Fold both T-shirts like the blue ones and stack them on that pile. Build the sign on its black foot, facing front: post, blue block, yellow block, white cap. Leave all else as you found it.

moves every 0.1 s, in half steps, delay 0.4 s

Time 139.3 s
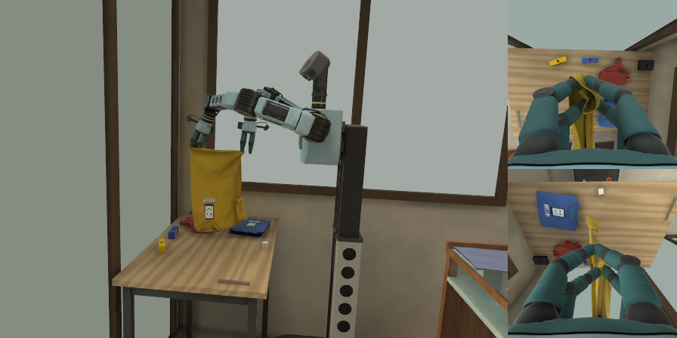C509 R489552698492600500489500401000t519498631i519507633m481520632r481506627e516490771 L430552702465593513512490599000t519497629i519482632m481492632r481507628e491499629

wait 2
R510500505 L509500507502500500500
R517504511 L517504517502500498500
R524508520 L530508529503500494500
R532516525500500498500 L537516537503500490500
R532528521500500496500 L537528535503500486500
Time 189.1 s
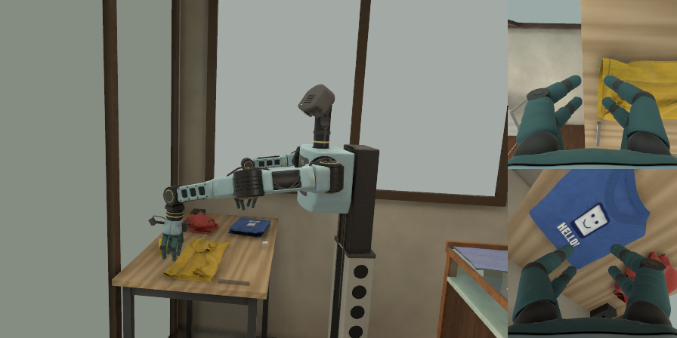C509 R491632752500600500424500435049t518467631i519533631m481533631r481467631e568567753 L426637587493600501510500599031t519523631i519477631m481476631r481523631e494562550

R536516551500550500500
R534516549500550500500
R532518545500552500500
R530520543502552500500
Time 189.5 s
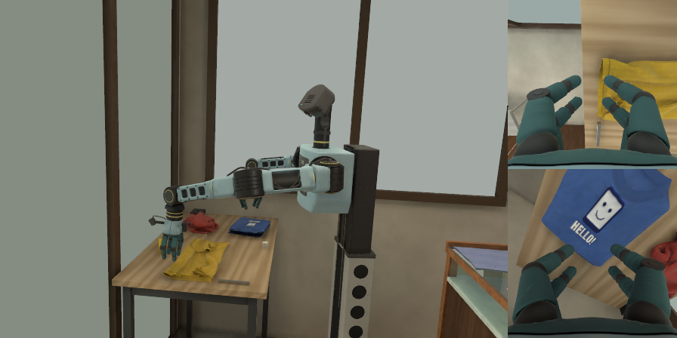C509 R497634761500600500409500458049t518467631i519533631m481533631r481467631e573568751 L426637587493600501510500599031t519523631i519477631m481476631r481523631e494562550

R529522541502550500500e508512495
R529524539502550500500e506508497
R527540534500550500500e500510498
R523556532500548500500e492508501
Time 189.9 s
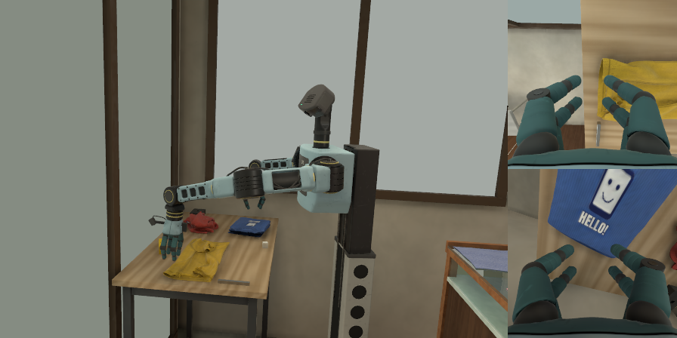C509 R501637769500600500401500484049t518467631i519533631m481533631r481467631e575569750 L426637587493600501510500599031t519523631i519477631m481476631r481523631e494562550

R516574521500538500500e486508503
R511582513502526500500e480510504
R506576504e477504506
R504562500e477504506
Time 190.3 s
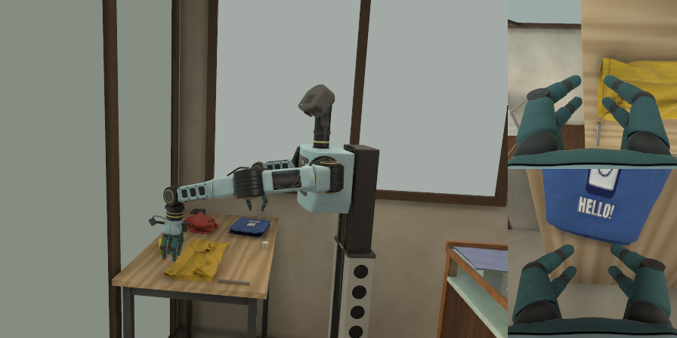C509 R505642775500600500401500511049t518467631i519533631m481533631r481467631e576570750 L426637587493600501510500599031t519523631i519477631m481476631r481523631e494562550

R504540498
hold
hold
hold
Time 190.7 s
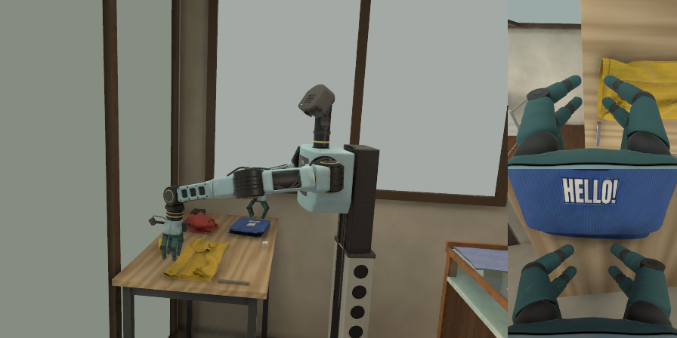C509 R507654778500600500403500525049t518467631i519533631m481533631r481467631e573571751 L426637588493600501510500599031t519523631i519477631m481476631r481523631e494562550

hold
hold
hold
R500498498
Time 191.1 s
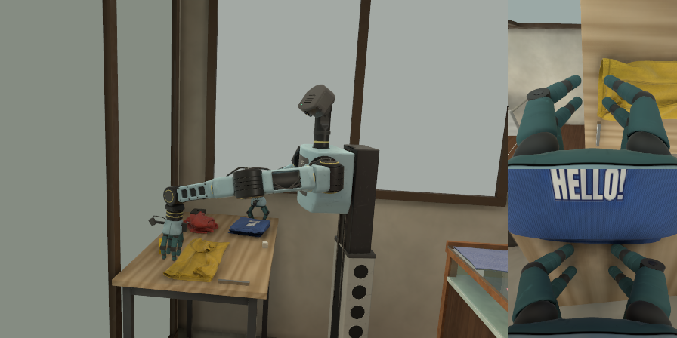C509 R507658778500600501403500525049t518467631i519533631m481533631r481467631e572572751 L426637587493600501510500599031t519523631i519477631m481476631r481523631e494562550

R500498496
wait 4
R500498496
R501498492
R499498488
R499498484
R498498482
R498498482
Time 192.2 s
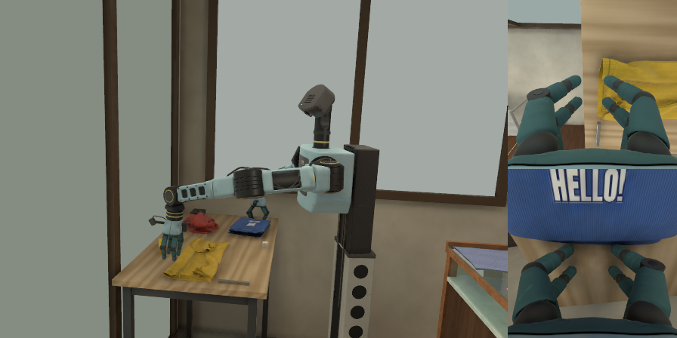C509 R507658777500600501403500525049t518467631i519533631m481533631r481467631e572571751 L426637587493600501510500599031t519523631i519477631m481476631r481523631e494562550

R498496482
R498496482
R497498484
R497498484e494492503
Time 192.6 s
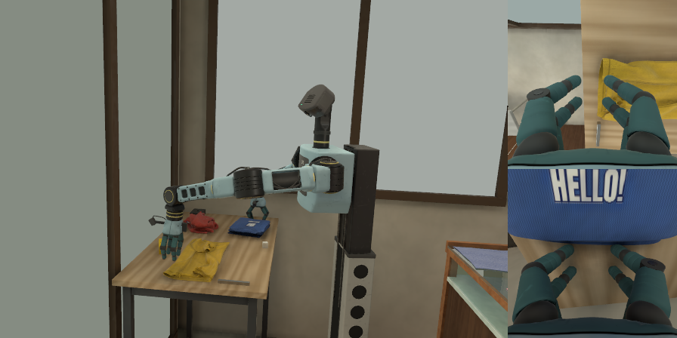C509 R506658775500600501403500525049t518467631i519533631m481533631r481467631e572571751 L426637587493600501510500599031t519523631i519477631m481476631r481523631e494562550

R498498482e492486505
R498498482e492484505
R498498482e492484505
R497498484e492484505
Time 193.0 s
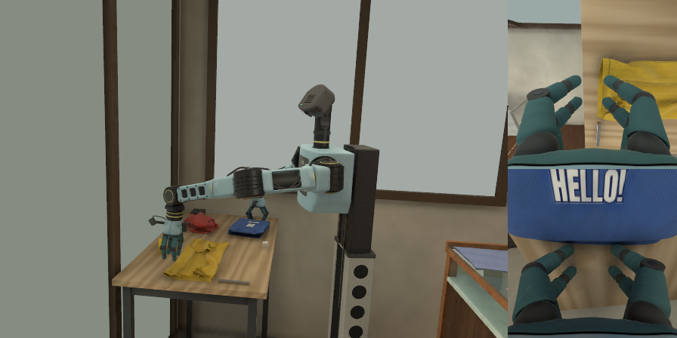C509 R506658773500600501403500525049t518467631i519533631m481533631r481467631e572571751 L426637587493600501510500599031t519523631i519477631m481476631r481523631e494562550

R499498486e492484505
R499498488e494488503
Re492492503
hold
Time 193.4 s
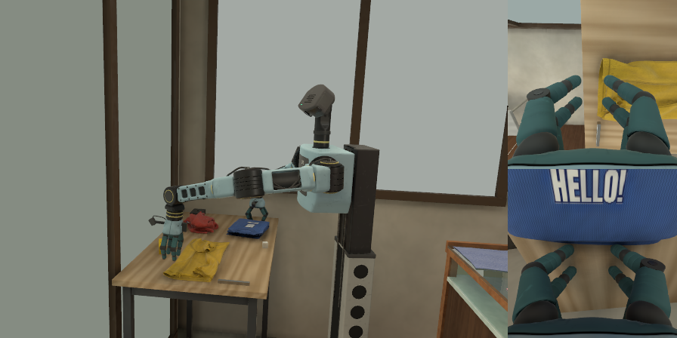C509 R505658770500600501403500525049t518467631i519533631m481533631r481467631e571569752 L426637587493600501510500599031t519523631i519477631m481476631r481523631e494562550

hold
R502498498
hold
hold
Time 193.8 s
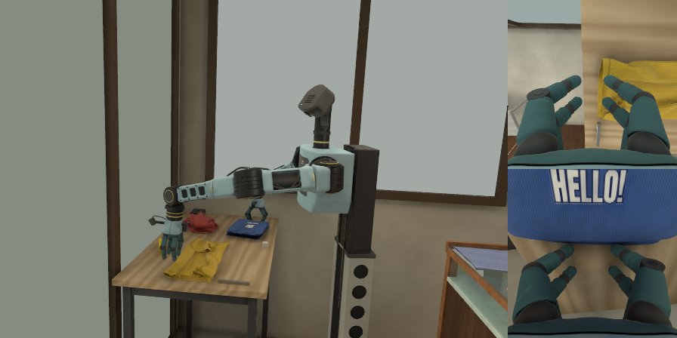C509 R504658769500600501403500525049t518467631i519533631m481533631r481467631e570567752 L426637587493600501510500599031t519523631i519477631m481476631r481523631e494562550

R505480510
R508460519
R507424517
R504398504500498500500
R497392484500490500500e531498491
R491402467500478500500
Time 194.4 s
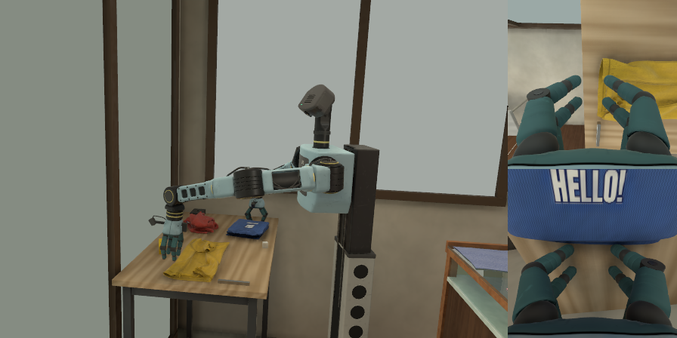C509 R505657770500600500403500525049t518467631i519533631m481533631r481467631e571567752 L426637587493600501510500599031t519523631i519477631m481476631r481523631e494562550

R481422440500466500500
R471440417500458500500
R463454394500456500500
R460464380500456500500e471496510
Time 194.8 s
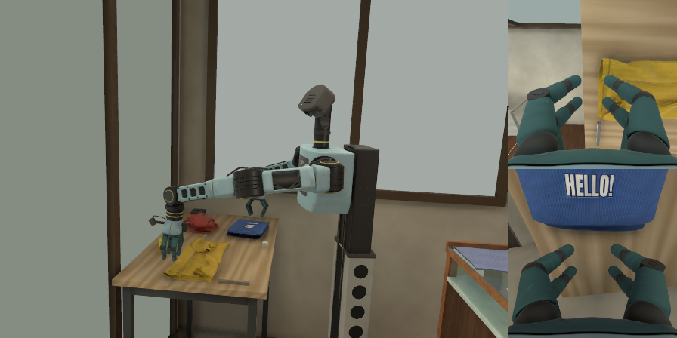C509 R505643770500600500403500523049t518467631i519533631m481533631r481467631e577566750 L426637587493600501510500599031t519523631i519477631m481476631r481523631e494562550

R459470372500458500500
R457474366498458500500
R457480364498460500500
R457484364498462500500
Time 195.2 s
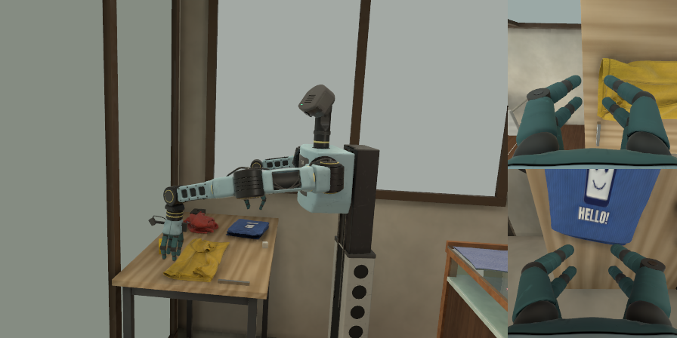C509 R500634758499600501400499502049t518467631i519533631m481533631r481467631e575565751 L426637587493600501510500599031t519523631i519477631m481476631r481523631e494562550

R460486362498464500500
R460488362498464500500
R462490360498462500500
R464492360498460500500
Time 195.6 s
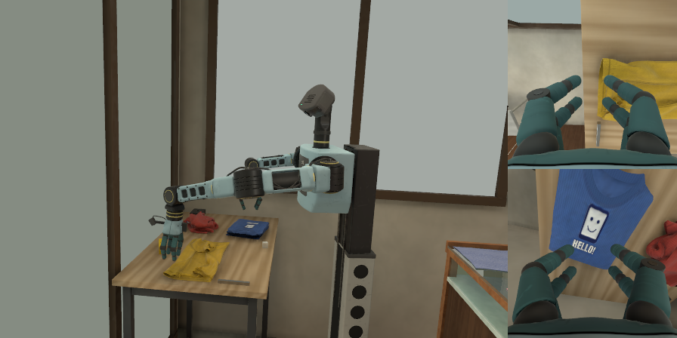C509 R493630738500600501402500481049t518467631i519533631m481533631r481467631e567563753 L426637587493600501510500599031t519523631i519477631m481476631r481523631e494562550

R466496359498458500500
R468498359498456500500
R468498359498454500500e361468464 Le500502502
R470498357498454502500
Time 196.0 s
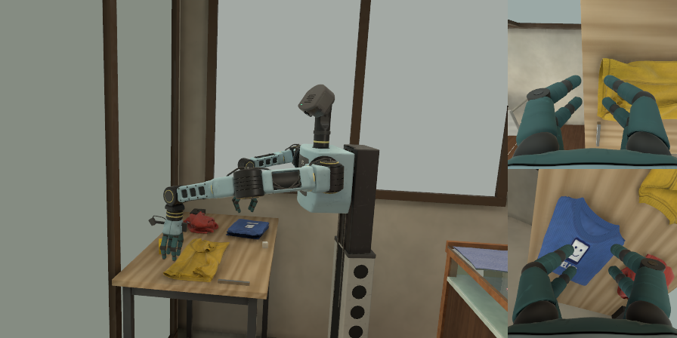C509 R487628717500600501408500462049t518467631i519533631m481533631r481467631e551560754 L426637587493600501510500599031t519523631i519477631m481476631r481523631e494562550

R470498359498456502500
R472500359498456502500
R472502357498456500500
R474502357498454500500
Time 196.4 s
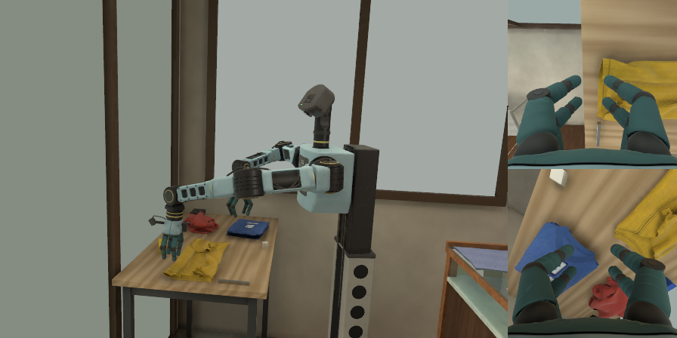C509 R482628696500600500419500441049t518467631i519533631m481533631r481467631e530555750 L426637587493600501510500599031t519523631i519477631m481476631r481523631e494562550

R474502355498454500500e388488396
R476504355498454502500e397494385
R476506355498456502500e408496378
R478508356498456502500
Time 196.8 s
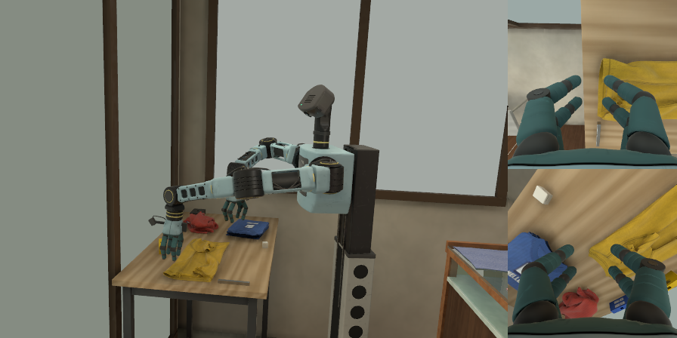C509 R477628675500600501435500424049t518467631i519533631m481533631r481467631e510552738 L426637587493600501510500599031t519523631i519477631m481476631r481523631e494562550

R480512358498456502500
R480512358498456502500
R483514366498458502500
R485512376498462502500
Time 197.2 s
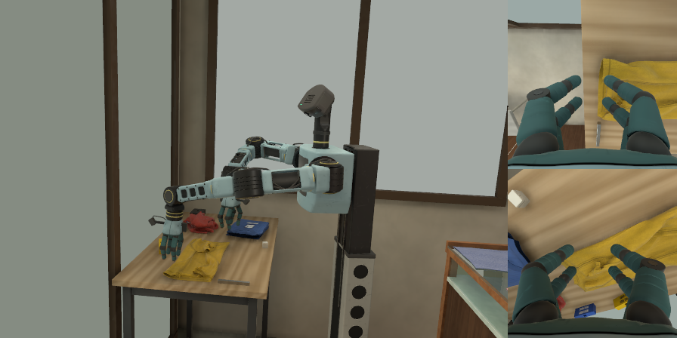C509 R474629653500600501455501411049t518467631i519533631m481533631r481467631e495551720 L426637587493600501510500599031t519523631i519477631m481476631r481523631e494562550

R489512397498468500500
R493510419498476502500e487510423
R496506449498484502500e492508449
R498502474e496502472
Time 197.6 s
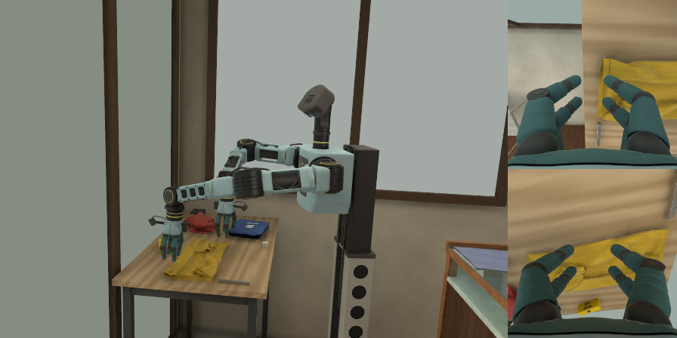C509 R471631632500600501476501403049t518467631i519533631m481533631r481467631e488554701 L426637587493600501510500599031t519523631i519477631m481476631r481523631e494562550

hold
R500500498
R502500500500500500500
hold
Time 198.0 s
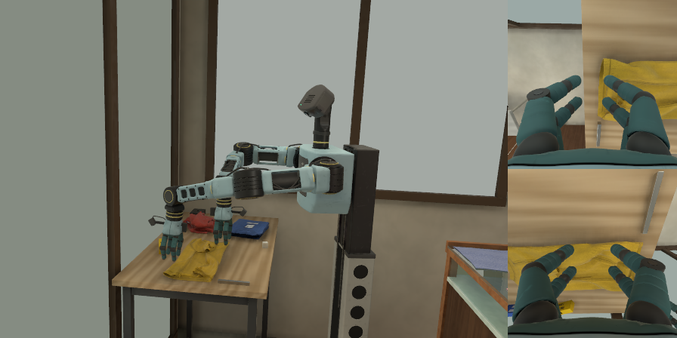C509 R470633620500600500489500401049t518467631i519533631m481533631r481467631e486556692 L426637587493600501510500599031t519523631i519477631m481476631r481523631e494561550

hold
B501500500
B507499500
B517499500
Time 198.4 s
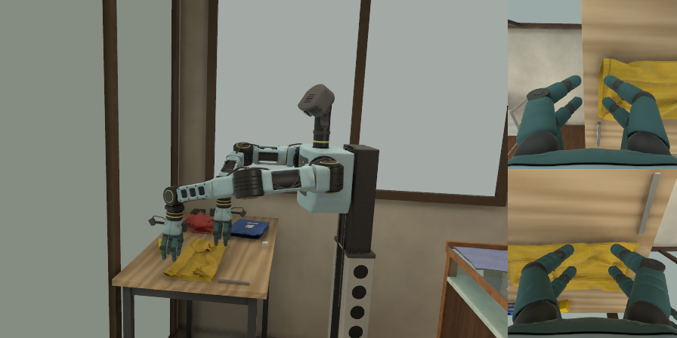C509 R469633620500600500490500401049t518467631i519533631m481533631r481467631e486556691 L426637587493600501510500599031t519523631i519477631m481476631r481523631e494561550

B523498500
B521498500
B512499500
hold
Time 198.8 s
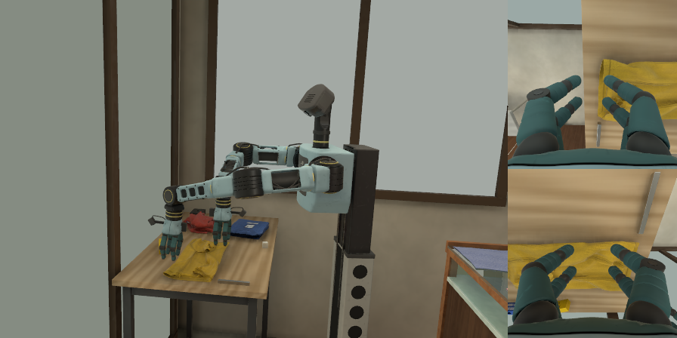C509 R467632620499600500490500401049t518467631i519533631m481533631r481467631e483556691 L424636587493600501510500599031t519523631i519477631m481476631r481523631e491562550

hold
hold
hold
hold
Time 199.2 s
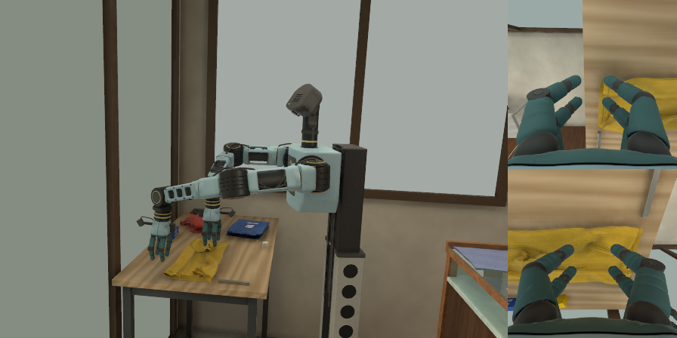C509 R459633620500600500490500401049t518467631i519533631m481533631r481467631e477556692 L415638588494600501510500599031t519523631i519477631m481476631r481523631e485561550

hold
hold
hold
L506498501
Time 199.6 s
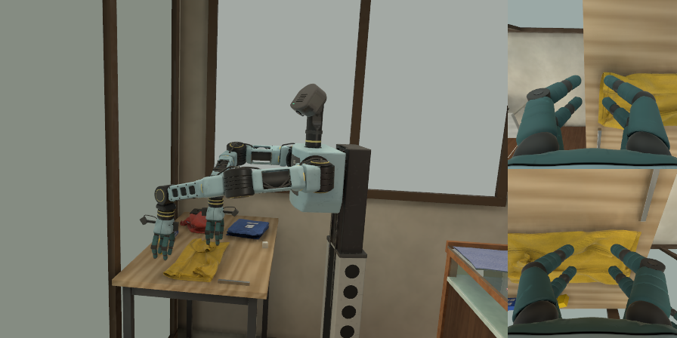C509 R461633620500600500490500401049t518467631i519533631m481533631r481467631e478556691 L417637587493600501510500599031t519523631i519477631m481476631r481523631e485562550

R502510500e500512498 L502510500e499514506
R500528502e500530498 L502526500e497532506
R500546502e500548498 L502546500e497548506
R502558500e500560498 L502558500e499560506
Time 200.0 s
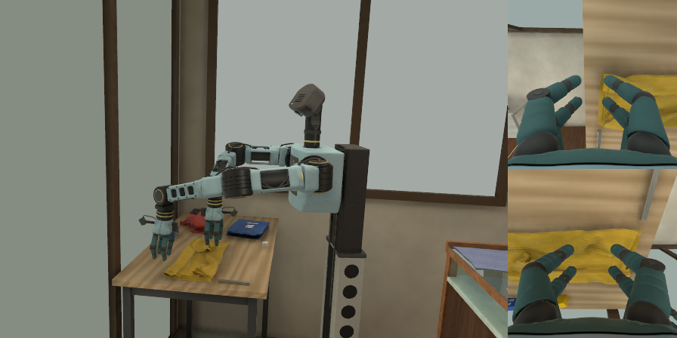C509 R461633620500600500490500401049t518467631i519533631m481533631r481467631e477556692 L417637587493600501510500599031t519523631i519477631m481476631r481523631e485561550

R502562500e500562498 L504562500e497562506
R502558500e500560498 L504556502e500562504
R502544502e500550500 L504542502e498552504
Le500534502
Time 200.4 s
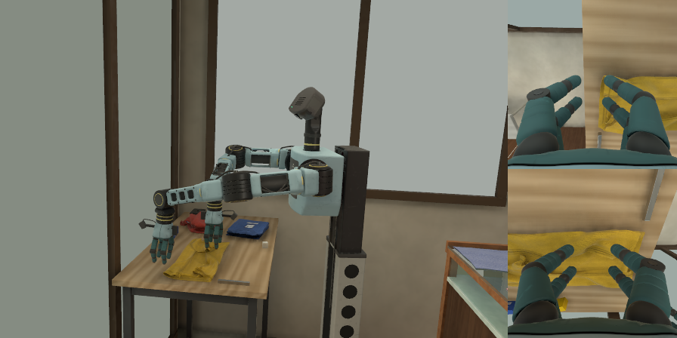C509 R461638620500600500490500401049t518467631i519533631m481533631r481467631e477561691 L417643587493600501510500599031t519523631i519477631m481476631r481523631e485567550

L502508500
hold
R504500500
hold
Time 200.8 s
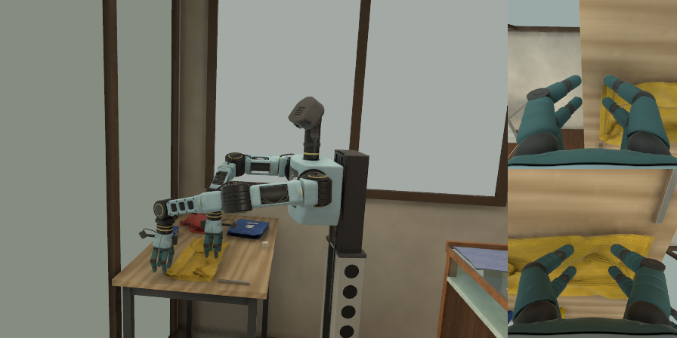C509 R461646620500600500490500401049t518467631i519533631m481533631r481467631e477569691 L417650588493600501510500599031t519523631i519477631m481476631r481523631e485575550

hold
hold
R499500488t500505500i500495500m500495500r500505500 L508500505t500503500i500497500m500497500r500503500
R496500472502500500500 L511500507500500498500
R492502451t500505500i500495500m500495500r500505500 L519500512502500496500i500497500
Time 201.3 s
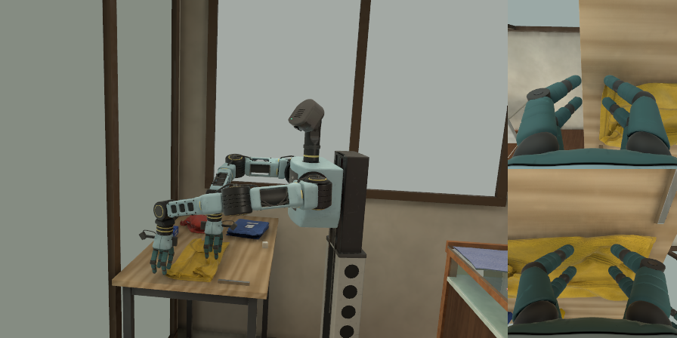C509 R461646620500600500490500401049t518467631i519533631m481533631r481467631e477569691 L417651587493600501510500599031t519523631i519477631m481476631r481523631e485575550

R489502437504500500500i500495499m500496499r500504499 L523500516503500494500
R488506427t500509498i500486497m500486497r500513497 L526500520504500494500
R489508423504500500500t500503499i500495499m500495499r500505499 L526500522504500494500
R489514421504500500500t500499501i500502501m500502501r500499501 L526500524505500492500
R489518423504500500500t500496501 L524502526505500492500
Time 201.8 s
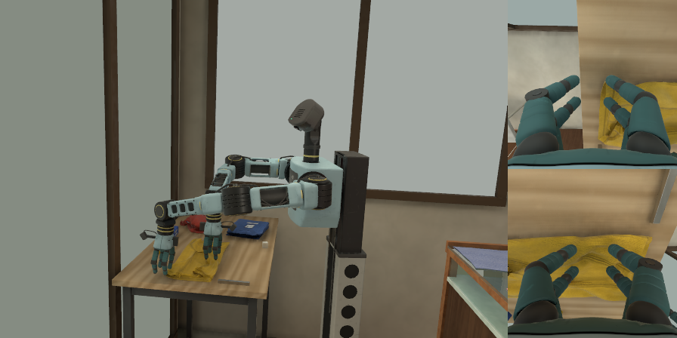C509 R460647615500600501490501401040t518472631i519528631m481528631r481472631e477571685 L418651589494600501510499599036t519526631i519474631m481474631r481526631e485575549

R490524431504500500500 L522508526
R491530441m500502500 L518514526503500494500
R494532457 L514520521
R496530472r500499500e520518456 L511522515
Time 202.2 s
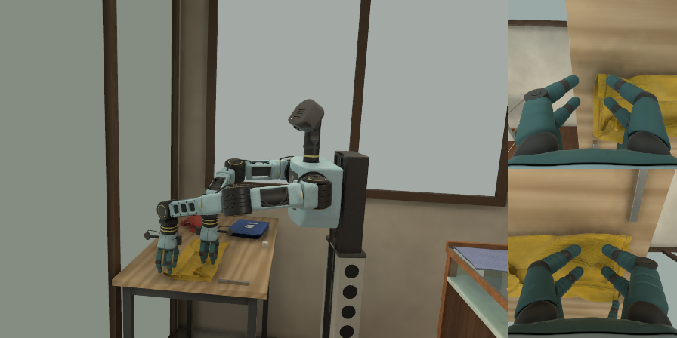C509 R458648603501600504490504401032t518475631i519523630m481524630r481477630e479574671 L422651592498600504510496599037t519526631i519474631m481474631r481526631e485576549

R497520486 L507516511
hold
hold
R502500502
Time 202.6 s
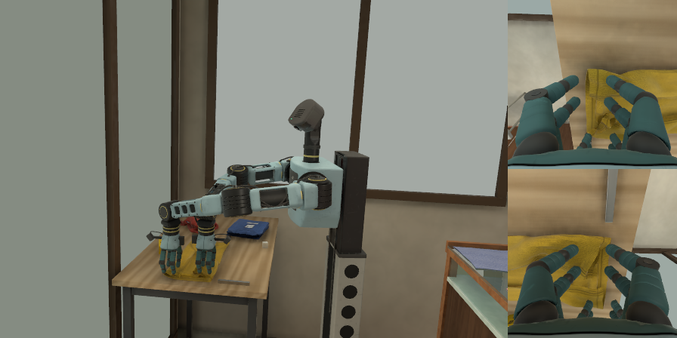C509 R456653594501600506490506401036t518473631i519526631m481527631r481474631e483579660 L424653595501600505510495599037t519526631i519474631m481474631r481526631e485577551

hold
hold
hold
hold
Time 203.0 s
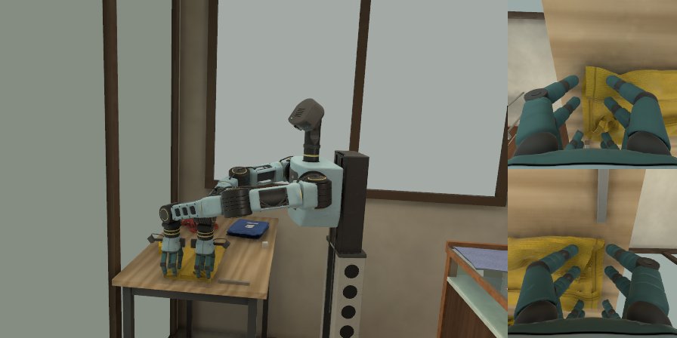C509 R456655593501600505490505401036t518473631i519526631m481527631r481474631e484579658 L425655596501600505510495599037t519526631i519474631m481474631r481526631e485578552

R503500506
hold
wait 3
L502500500
R502508502 L502510500
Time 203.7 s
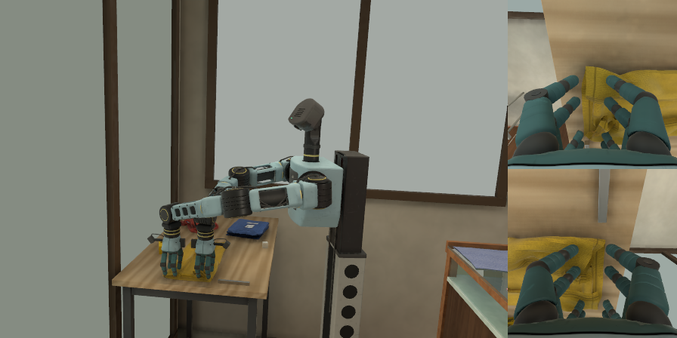C509 R456655593501600505490505401036t518473631i519526631m481527631r481474631e483579659 L425655596501600505510495599037t519526631i519474631m481474631r481526631e485578552

R502520502 L502522502
R502528502 L504528502
R502528502 L504528502
R502522502 L502520502
R502514502 L502514502
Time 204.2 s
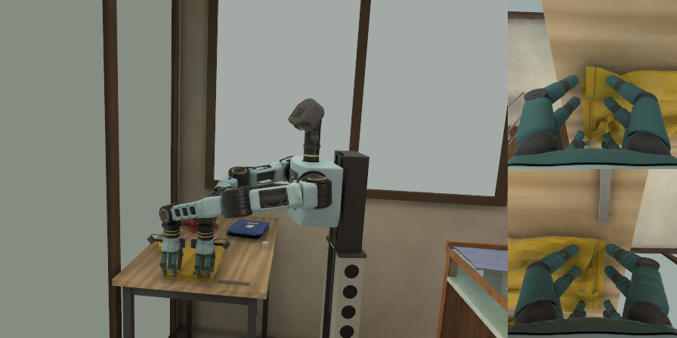C509 R456656593501600505490505401036t518473631i519526631m481527631r481474631e483580659 L425656596501600505510495599037t519526631i519474631m481474631r481526631e485578552

L504512502
L502510500
hold
Lr500502500
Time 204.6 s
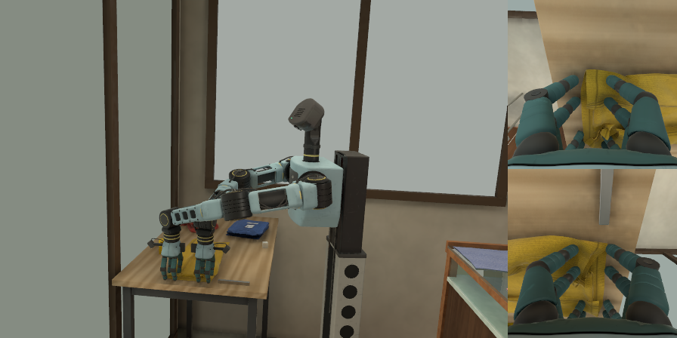C509 R456659593500600505490505401036t518473631i519526631m481527631r481474631e484582658 L425660596501600505510495599037t519526631i519474631m481473631r481526631e485580553

Lr500502501
hold
Li500499501
Rr500499501 Lr500502501
hold
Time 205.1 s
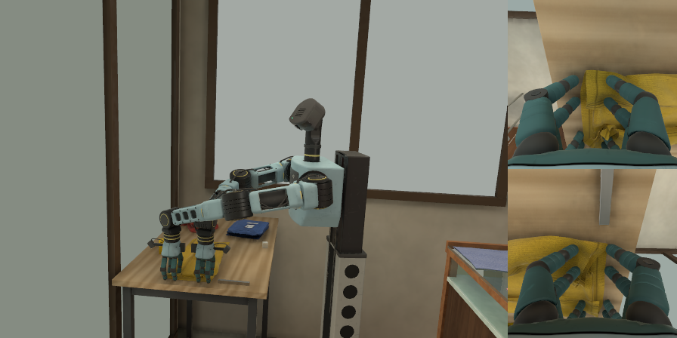C509 R456659593500600505490505401037t518473631i519526631m481527631r481474631e484582658 L425660596501600505510495599036t519526631i519474631m481473631r481526631e485580554

Rt500503500i500497500m500497500r500502501 Lt500496500i500503501m500503501r500498501
R502506504t500505500i500495500m500496500r500504500 L504508502t500495499i500505500m500504500r500496500
R501504506502500498500m500496500 L504508504502502500500t500495500m500505500
Rt500505500i500495500m500496500r500505500 L503506506t500495500i500506500m500505500r500495500
R503504506504500498500t500505500i500495500m500496500 L503506506504500500500t500496500i500505500m500505500
R503504506t500505500m500496500r500504500 L503506506504500500500t500495500i500505500m500505500r500496500
R503504508504500500500t500505500i500495500m500496500r500499500 L503504506504500500500t500495500i500505500m500505500r500495500
R503504508t500505500m500496500 L503504506504500500500t500495500i500505500m500505500
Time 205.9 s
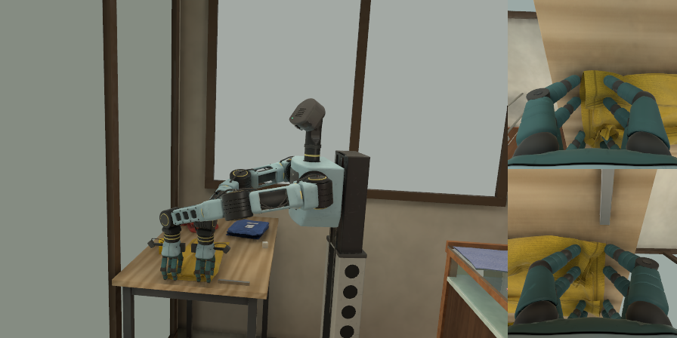C509 R456659594500600506490506401029t518478631i519523631m481523631r481475631e484582658 L425660597501600505510494599029t519522631i519477631m481475631r481524631e485580553

R503504508504500498500t500505500i500496500m500496500 L503506508504500500500t500495500i500505500m500505500r500495500
R503504510504500498500t500505500i500496500m500496500 L503504508506500501500t500495500i500505500m500505500r500495500
R503504510504500498500t500505500i500496500m500496500r500498501 Lt500495500i500505500m500505500
R501504510504500500500t500505500i500496500m500496500 L501504508504500500500t500495500i500505500r500495500
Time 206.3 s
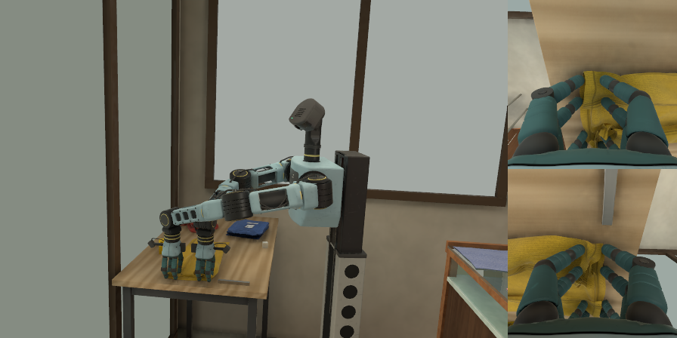C509 R456659594501600508490508401019t518484631i519519631m481519631r481477630e484582658 L425659597501600507511493599017t519516631i519483631m481478631r481520631e485580553

R501504510504500500500t500505500i500499501m500501501 L501504508504500498500t500495500i500505500m500504500r500495500
R501504510504500500500t500505500i500502501 L503504508t500494500i500506500m500504500r500495500
R501504510504500498500t500505500m500502500 L503504506504500500500t500494500i500506500m500504500r500495500
Rt500506500 Lt500493499i500507499m500505500r500495500
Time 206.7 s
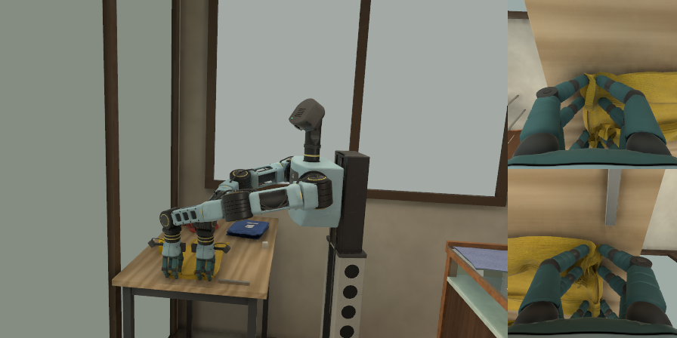C509 R456659595501600509490509401009t518490631i519515631m481514631r481477630e484582658 L425659598501600510511490599007t519511631i519488631m481483631r481516631e485581553

Ri500499500m500499500r500500501 L502506504502500500500t500498499i500503499m500505500r500495500
R501506506502500500500t500508495i500486495m500486495r500514496 Lm500505500r500494500
Rt500517489i500471486m500472486r500529488 Lm500506499r500494499
Rt500524483i500461476m500463476r500538479 Lm500506499r500498499
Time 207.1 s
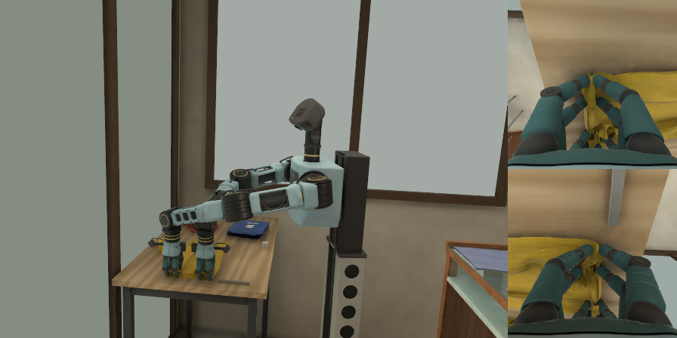C509 R456659596501599511490511401005t518495631i519516631m481515631r481476631e485582657 L425659599501599511510489599002t519507633i519489633m481487631r481512631e485581552

Rt500524484i500463477m500471480r500530483 Lm500507499
Rr500529483 Lt500490495i500515493m500513494r500486494
Lt500481489i500528483m500526484r500472484
Lt500473482i500539472m500536473r500462473
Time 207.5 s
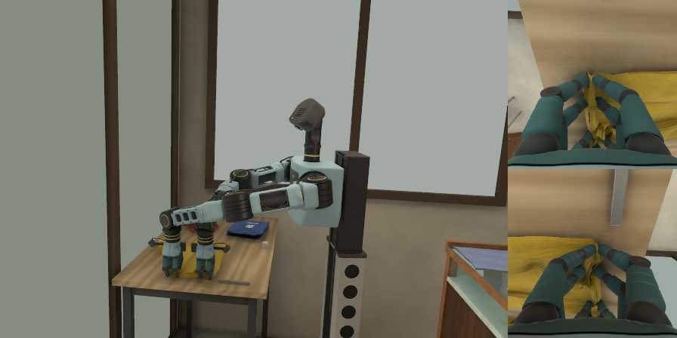C509 R456660597502599511490512401000t518498630i519514630m481506628r481486628e485582657 L425659599501599512510488599002t519507632i519489632m481489632r481510632e485581552

Lr500462473
hold
L502504500
R504494504 L504496502
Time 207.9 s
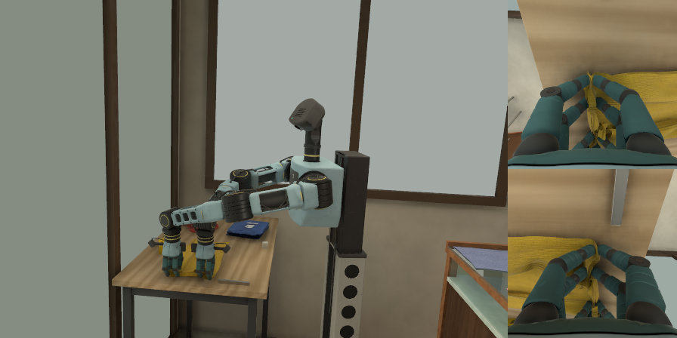C509 R456660597502599512490512401000t518498630i519514630m481505628r481487628e485582657 L425659600501599512510488599000t519506631i519490632m481492631r481509631e485581553

R503480506 L503482506498500500500
R505462512 L503464512
R504444518498500502500 L504446520496500500500
R508436529 L508436529
R507432535496502502500 L509434539496500500500
R508436543 L508436545496500502500
